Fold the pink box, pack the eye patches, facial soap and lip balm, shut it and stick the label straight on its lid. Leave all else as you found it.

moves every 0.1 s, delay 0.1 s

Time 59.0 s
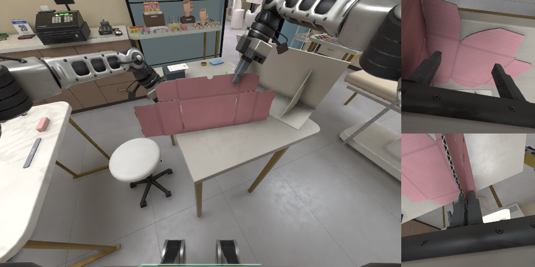C549 R529564364462591482520490403003e572517306 L470592369543590512474499597085e410533300 E500549

L464461492497501512500e491469491
R500503504502500500500 L474469488500503509500
R499504509503500500500 L488480482504506505500
R498506512504499500500 L496486479507509502500
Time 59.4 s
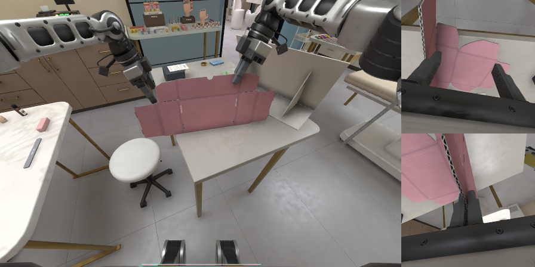C549 R528565365462591483520490403003e572517306 L455576364527596509477497597085e405521296 E500549

R498507512505499501500 L498487480508510502500
R498508512506499501500 L499486480507510502500
R498509513506499501500 L499486480507509501500
R498510513506499501500 L498487480507509501500
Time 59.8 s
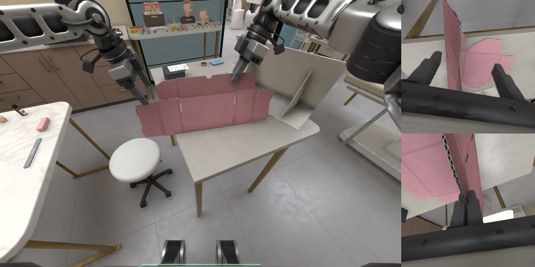C549 R528566369461591488521496402003e569519307 L454570355526595516491486599085e396518289 E500549

R498510512506499501500 L498488480507509501500
R499508509 L499491486505507501500
R500506504502499500500 L500496495
R502500491500499499500 L501500496500502501500
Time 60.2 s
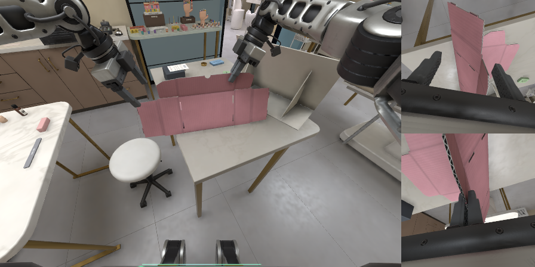C549 R527568374459591493521502402003e566521308 L453564347527594523503475597085e389517282 E500549

R506493474497499499500 L503501492501505501500
R509491463 L504500489502507501500
R510495461501499500500 L504500488502507502500
R510500460e545486475 L503500489502507502500
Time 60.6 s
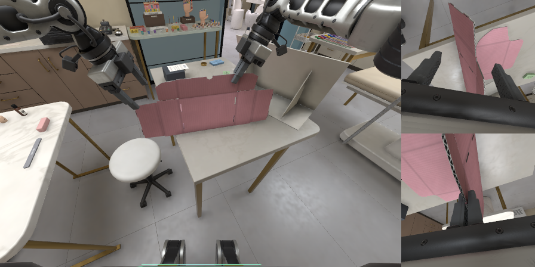C549 R529565364460591491522500402003e580516303 L454564343527593523510473596085e388517280 E500549

R510505458 L503500488502508502500
R510511457498500499500 L503501488502508502500
R510517459497500499500 L504501488502507502500e498496496
R509524462495500499500 L504500488502507502500
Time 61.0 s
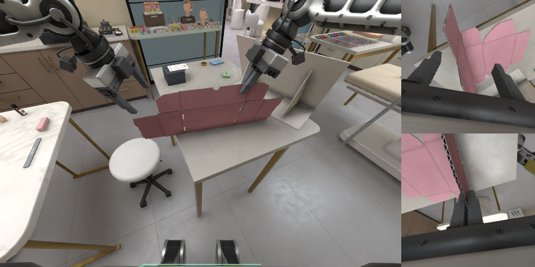C549 R533565347459591494522503402003e598511293 L456564338527594523522471593085e387517278 E500549

R509530464493500498500 L504500489501508502500
R508537469490500497500 L504501489501508502500
R506541476487500497500 L504501489502507501500
R505543481484500496500e492515512 L503500489502507501500
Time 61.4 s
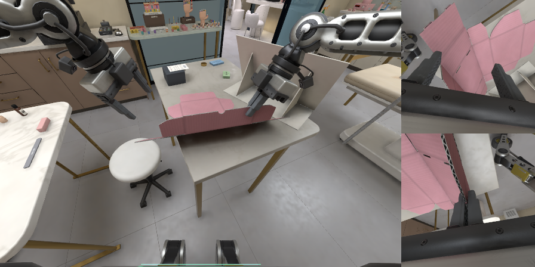C549 R536576332461591486522495403003e606515287 L457564332526594523534469589085e386516276 E500549

R503543488482500496500e483517519 L503500488502508502500
R501539494481500495500 L507504485502512504500
R500532499482500496500 L514510481501518506500
R500525503481500495500 L520514479500523507500
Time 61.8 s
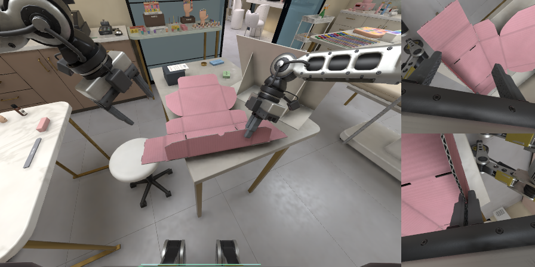C549 R538594326466587463521468408003e600522294 L460565326526594523547467582085e385516275 E500549

R499521506478500495500 L521515478500525507500
R498516507477500495500 L519515479500524507500
R498510506480500495500 L517513482501521507500e513495514
R499506505482500496500 L515511484501518506500e513494513
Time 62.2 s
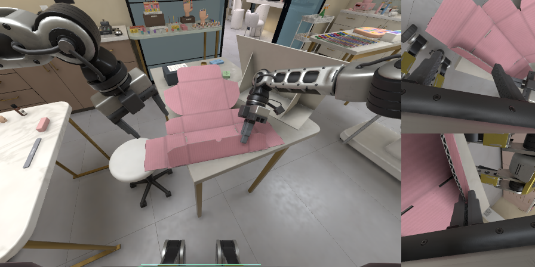C549 R537603328472572437518439423003e583535304 L468571317522596514576474559085e389516281 E500549

R499504503489500497500 L510507489500512503500
hold
R501501498506500501500 L502503499500503501500
R502499496513500502500 L503506501499506501500
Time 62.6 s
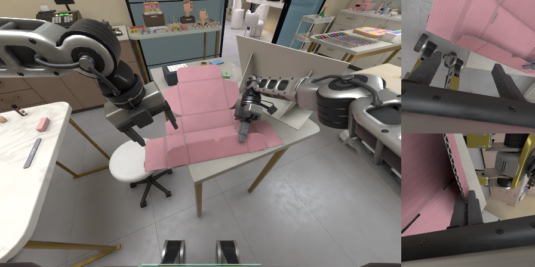C549 R537604329475561425515426434003e570543307 L472575312519598511587478544085e393515285 E500549

R503498494517500503500 L504509501499509501500
R503498493521500504500 L504510502499510502500
R504497491526500505500e549471476 L505511502499512502500
R504497490529501506500e550473469 L507513501499514502500
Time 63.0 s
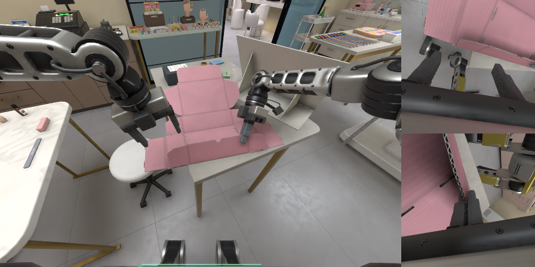C549 R537603327471576442519445418003e587533302 L474578313518598508592480533085e396517288 E500549

R504498489530503506500e548479464 L507514501499515502500
R504499490527508504500 L507514502499515503500
R502500492522516503500 L506514503499515503500
R500501494515517502500 L505511502499512502500
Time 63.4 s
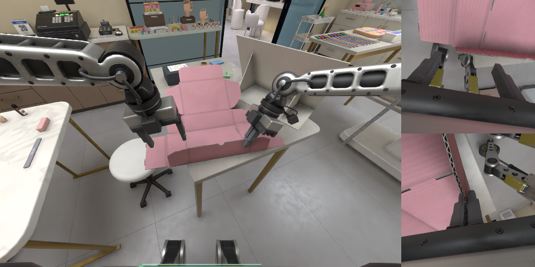C549 R538601323463591481517486402003e607523288 L477584313516599502598484512085e400519292 E500549

R500501496507509501500 L503505501
L501501501500501500500
hold
hold
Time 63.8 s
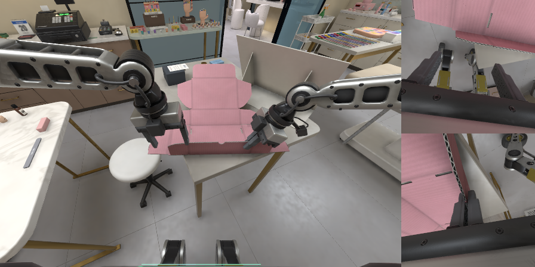C549 R538601322460592499502500400003e612521282 L478587314514599500599486501085e402521294 E500549

L501504500500499500460
L501507501500499500460
L502509501500499500460
L502511501500499500460
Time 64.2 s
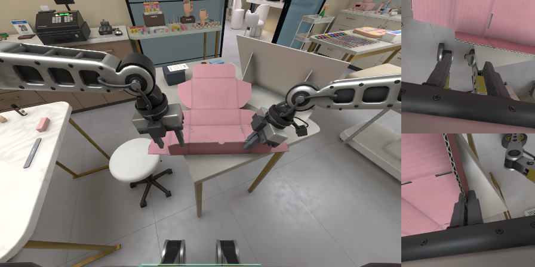C549 R538601322460592499502500400003e612521282 L479589314514599500599486502045e403521295 E500549

L501524503500500500460
L499535507500500500486e505514505
L498528518
L498514529
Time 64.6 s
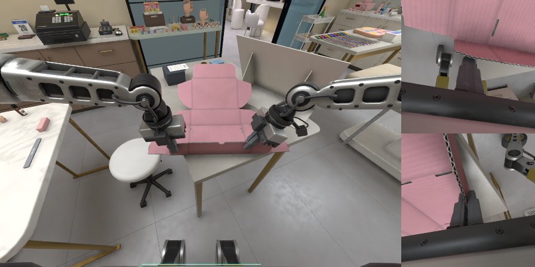C549 R538601322460592499502500400003e612521282 L479600316514599500599486503000e404526296 E500549

L505506533
L514503533
L525501526
L532500517
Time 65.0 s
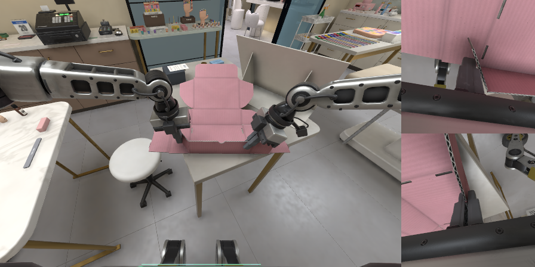C549 R538601322460592500500500400003e612521282 L483602330514599500599486503000e410529300 E500549

L535499506
R500501499500499501500 L535499496
L528499490
R499501499 L519499487
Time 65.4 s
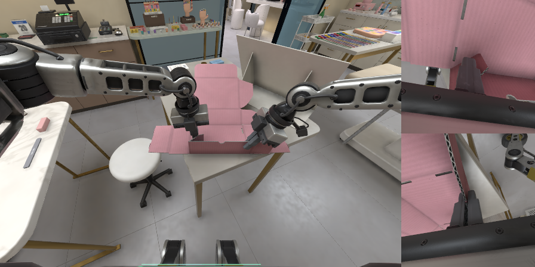C549 R538601322460592499501500400003e612521282 L497602332514599500599486503000e424530305 E500549

R499501499 L513499485e508496502
Re502505498 L510499485e504494502
L505500490
L501498498
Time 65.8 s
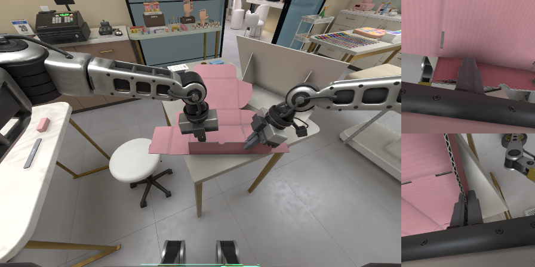C549 R538601322460592499502500400003e612521282 L502602326514599501599486503000e428529307 E500549

L498483508
L493469519500500499500
L484474527501500496500
L476487532502500494500
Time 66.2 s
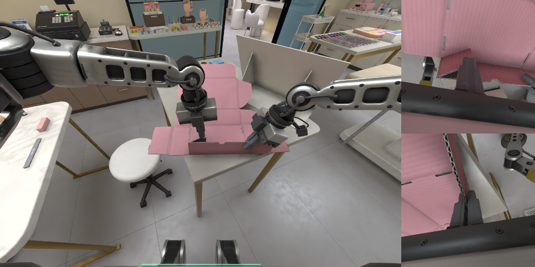C549 R538601322460592499502500400003e613522282 L500593331515599501599485503000e426526306 E500549

L471497535503500492500
L472501533503501492500
L482503520502501495500
L494501507501500498500
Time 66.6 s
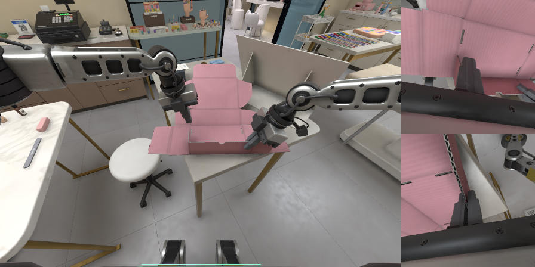C549 R539601322460592499502500400003e613522281 L489591345526596504597474501000e416528303 E500549

hold
hold
hold
L487506520502500496540
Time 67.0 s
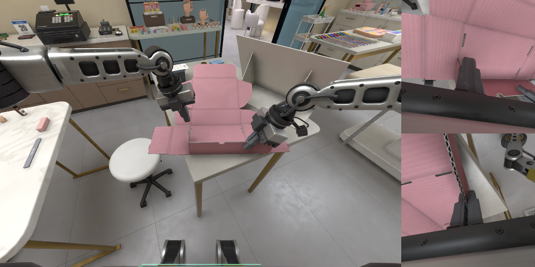C549 R538601322460592499502500400003e613521282 L488592345527596505596473501000e414529302 E500549

L474511540503500491540
L467513548504500489540
L471513545504501490536
L486518528503501494500
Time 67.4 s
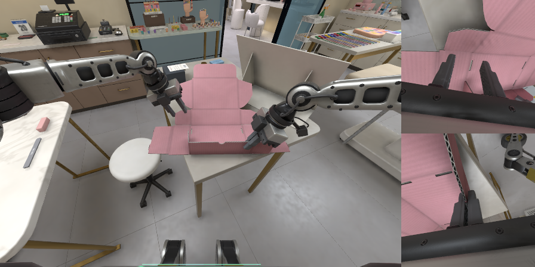C549 R539601322460592499502500400003e613521281 L477596362539592509592461499057e411535301 E500549

L504523511
L513520503
L513513500
L510503496502499501500
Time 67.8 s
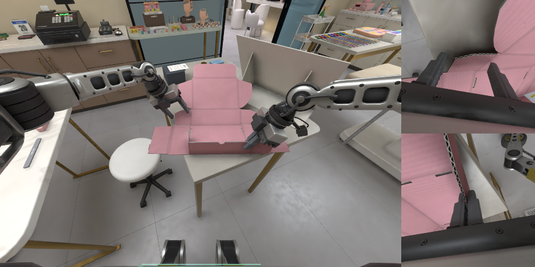C549 R538601322460592499502500400003e613521282 L478604367542590510591458498070e415542302 E500549

L509495493
L508488490502500502500e496487500
L511486486501500504500e497482500
L515486484500499508500
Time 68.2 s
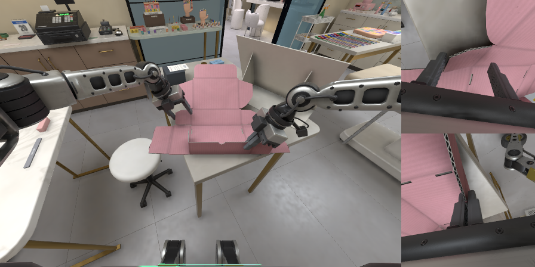C549 R539601321460592499501500400003e613522281 L481602363539591514592461497070e414540302 E500549

L518488484498499511500
L521493488495499515500
L521500495493498518500
L521507504493498519500
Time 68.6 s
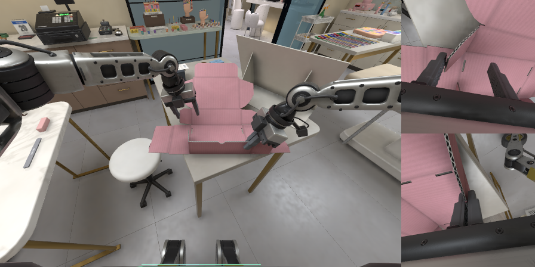C549 R539601322460592499501500400003e613522282 L489597358520597510598479500070e422532305 E500549

L518510508493499518500
L512507506495499511500
hold
hold
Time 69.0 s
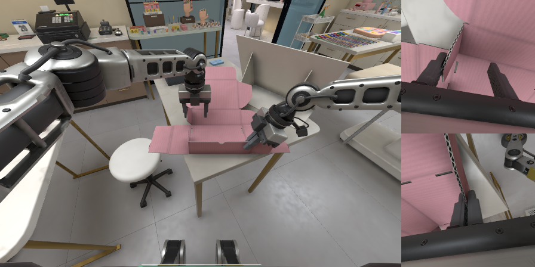C549 R538601322460592499501500400003e612521282 L495600360500600502600500503070e445532309 E500549

hold
hold
L496500504496501500460
L491501507493502500460
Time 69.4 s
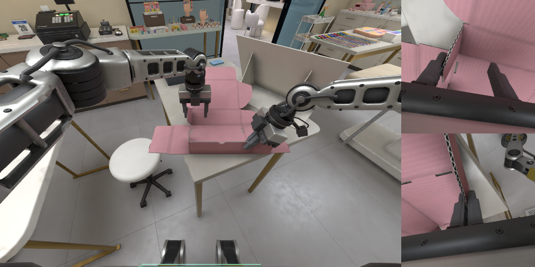C549 R539601322460592499501500400003e613521282 L495600361500600501600500503070e445532309 E500549

L489502508491502500470
L490502507492501500500
L494500504495500499500
hold
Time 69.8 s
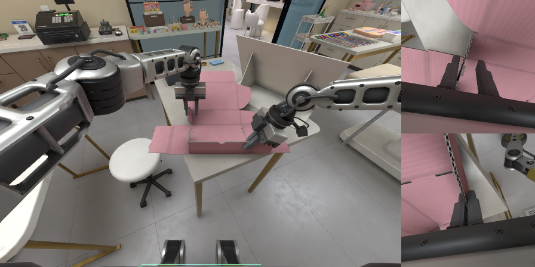C549 R538601322460592499501500400003e613521281 L490601364500599489600500501029e453536308 E500549

hold
hold
hold
L500500503
L500500506501500501500
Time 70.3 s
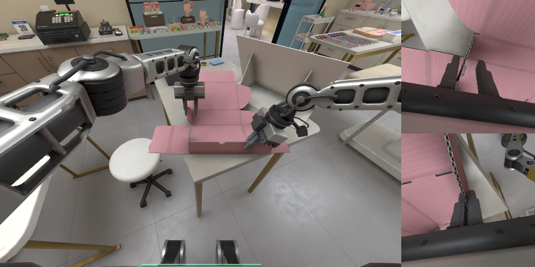C549 R539601322460592499501500400003e613521282 L490600364501599488600499501029e454536308 E500549

hold
hold
hold
L500500500500500500472
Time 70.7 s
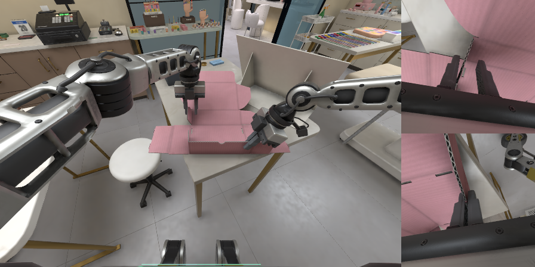C549 R539601322460592499501500400003e613521282 L490600365500599489600500501029e457537308 E500549

hold
hold
hold
L500500501503500500500
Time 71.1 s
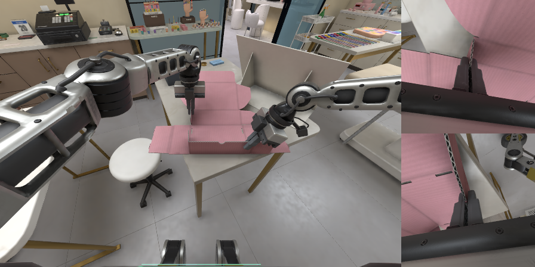C549 R539601322460592499501500400003e613521282 L490600365500599489600500501002e457537308 E500549

L500499499507500500500
L500499497510500500500
L499499496511500500500
L499499496512500500500
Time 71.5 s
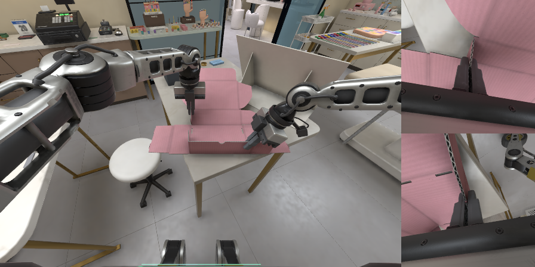C549 R539601322460592499501500400003e613522282 L490600364500600498600500501002e447533309 E500549

L499499494516500500500
L499499492521500500500
L499499490524500500500
L499500489526500501500
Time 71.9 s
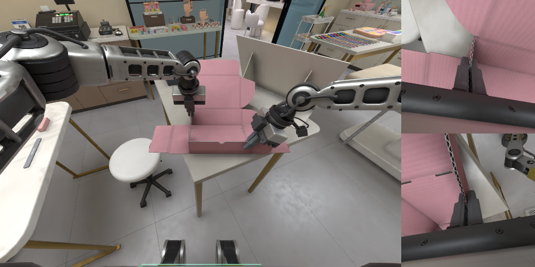C549 R538601322460592500501500400003e613522282 L490599361500597524600500500002e433527308 E500549

L499501489526500501500
L499503488526500501500
L499504489527500501500
L500505490527500500500
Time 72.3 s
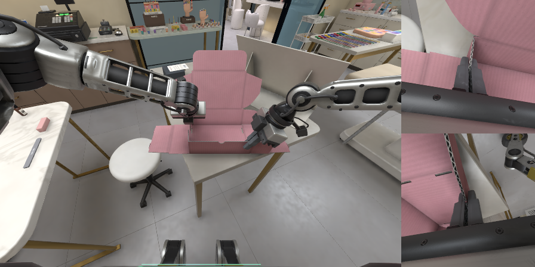C549 R538601322460592500501500400003e613522281 L490599356499580560600500501002e428522306 E500549

L500506492523500500500
L501507494517500500500
L501506497510500500500
hold
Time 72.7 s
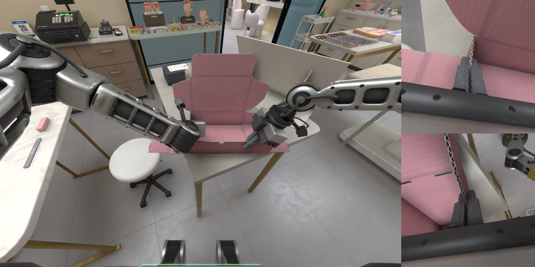C549 R538601322460591500501500400003e613522281 L490601351499553585600500501002e432530307 E500549

hold
hold
R500500500500500500500
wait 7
R500500500500500500522
hold
hold
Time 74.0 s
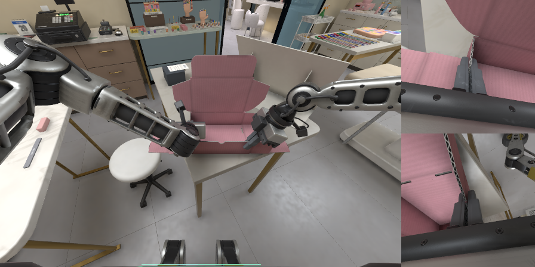C549 R538601322460591500501501400003e613522281 L490601351499553585600500501002e432530308 E500549

hold
R502495501501498500500
R510481499503490500500
R518470497506481499500
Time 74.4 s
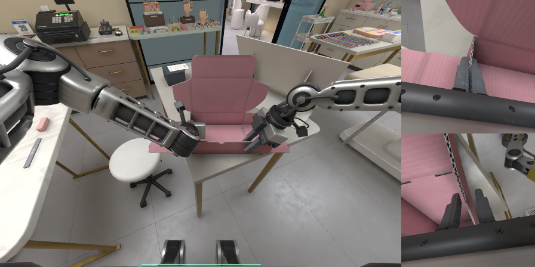C549 R539600322460592500502501400025e613522281 L490601351500553585600500501002e432530307 E500549

R519475496510470498500
R517486495514461497500
R515494495515457496500e505499492
R514496495515456496500e504500494
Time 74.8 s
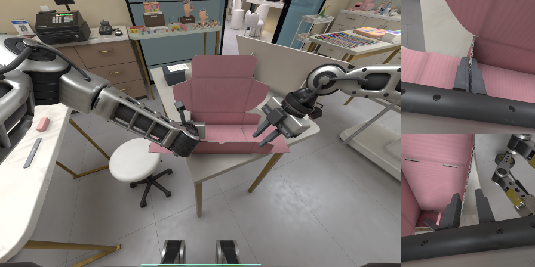C549 R547590320463593497544515411025e618521274 L490601351500553585600500500002e432530307 E500549

R514497496515456496500e505502493
R513498495515456497500e505502492
R513498495515456497500e506502490
R512498496514461497500e506501489
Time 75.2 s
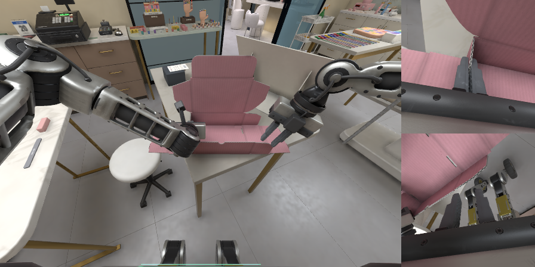C549 R553589318471596497589526463025e620522271 L490601351500553585600500500002e432530308 E500549

R507499498509477498500e503502494
Re500500499
R500500501500499500500
hold
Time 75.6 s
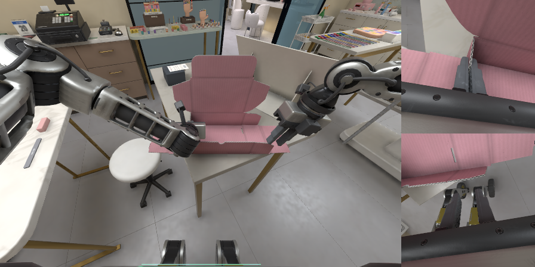C549 R556588316474597500597526501025e622522268 L490601351500553585600500500002e432530307 E500549

hold
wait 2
R500500500
R499500499
hold
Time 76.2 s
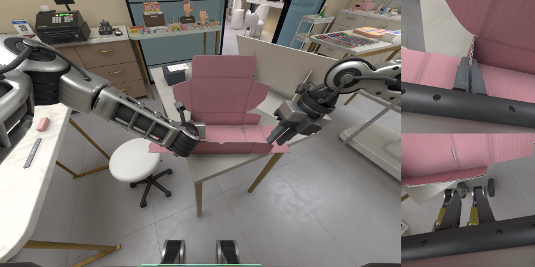C549 R556588316474597500596526501025e622522268 L490601351500553585600500500002e432530307 E500549

hold
R500501501500500500475
R500507501
R500516501
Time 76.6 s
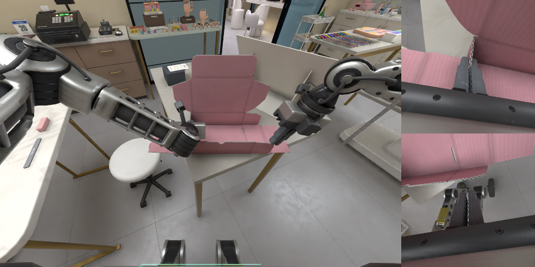C549 R556588316474597500597526501000e622522268 L490601351500553585600500500002e432530307 E500549

R500529503
R501536509
R501526520
R500512531
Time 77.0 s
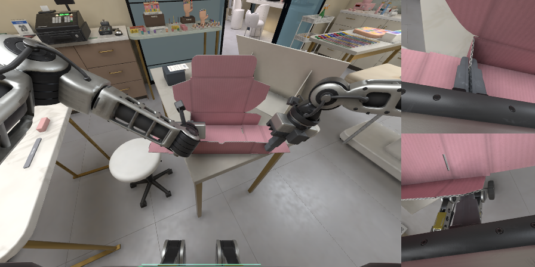C549 R556601319474597499597526501000e620525271 L490601351500553585600500500002e432530307 E500549

R492504534
R483503532
R474501524e476496528
R468500515
